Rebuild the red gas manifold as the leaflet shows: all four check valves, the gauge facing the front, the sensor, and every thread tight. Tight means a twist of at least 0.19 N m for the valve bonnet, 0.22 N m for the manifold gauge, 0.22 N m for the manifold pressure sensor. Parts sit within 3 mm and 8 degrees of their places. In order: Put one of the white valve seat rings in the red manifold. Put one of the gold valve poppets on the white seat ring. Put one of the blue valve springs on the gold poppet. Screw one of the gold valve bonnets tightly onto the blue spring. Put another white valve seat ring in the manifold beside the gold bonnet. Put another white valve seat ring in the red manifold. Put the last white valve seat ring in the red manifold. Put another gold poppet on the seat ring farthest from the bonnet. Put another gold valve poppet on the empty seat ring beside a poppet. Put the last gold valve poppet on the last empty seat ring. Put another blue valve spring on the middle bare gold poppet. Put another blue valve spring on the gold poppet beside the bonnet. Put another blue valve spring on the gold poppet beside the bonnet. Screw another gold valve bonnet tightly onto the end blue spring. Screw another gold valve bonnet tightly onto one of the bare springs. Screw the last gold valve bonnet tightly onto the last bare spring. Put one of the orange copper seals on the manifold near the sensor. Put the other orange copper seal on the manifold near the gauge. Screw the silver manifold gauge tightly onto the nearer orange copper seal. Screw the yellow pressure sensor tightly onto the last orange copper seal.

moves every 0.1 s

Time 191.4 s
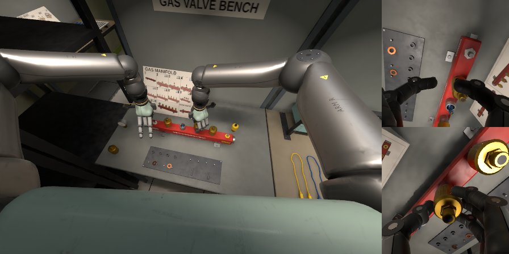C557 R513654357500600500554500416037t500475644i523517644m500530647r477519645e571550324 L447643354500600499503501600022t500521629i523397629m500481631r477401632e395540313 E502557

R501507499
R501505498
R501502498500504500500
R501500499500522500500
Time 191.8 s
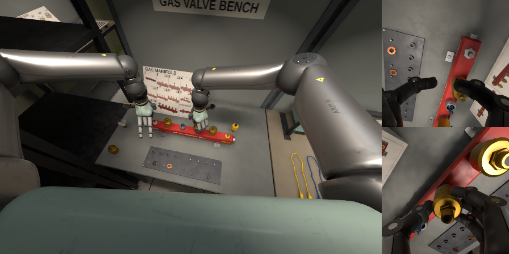C557 R513656357500600500553500415037t500475645i523517644m500529647r477519645e571552324 L447643354501600499503501600022t500521629i523397629m500481631r477401632e395540313 E502557

R502500499500541500500i500495498m500475492r500491497
R502499499500549500500e503511499
R502498499499548500500e500503500
R502496499500530500500
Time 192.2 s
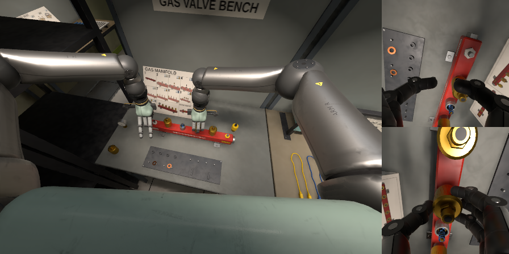C557 R514656357500600499488499401037t500475645i523517644m500530647r477519645e572555323 L447643354500600499503501600022t500521629i523397629m500481631r477401632e395540313 E502557

R501495499
hold
hold
R500499494t500513496i500497499m500487497r500495499
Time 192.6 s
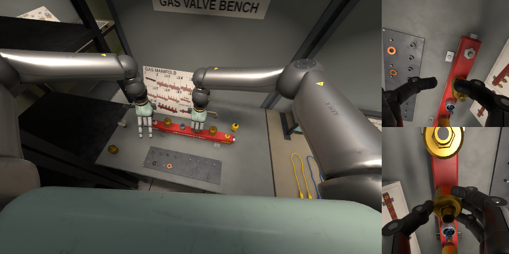C557 R514656357500600500480500402037t500475645i523517644m500530647r477519645e572555323 L447643354500600499503501600022t500521629i523397629m500481631r477401632e395540313 E502557

R499501489t500499500i500499500m500499500r500499500
R498501486i500501500m500501500r500501500
R500501484499500500500i500502500
R507502479t500505499i500503500m500503500r500503500
